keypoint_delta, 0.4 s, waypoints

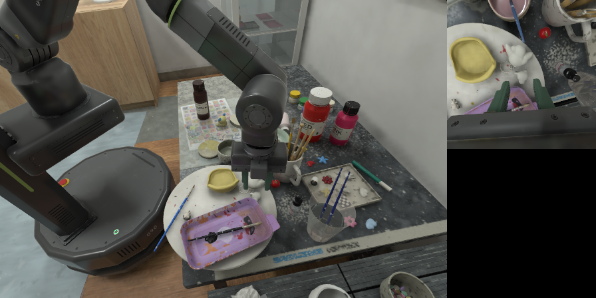R 49 430 304, 0 100 0, 100 0 -9, 39. Camera 548, -5 71 71, 100 7 0

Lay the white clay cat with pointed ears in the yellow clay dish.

R500543500499500499499500499
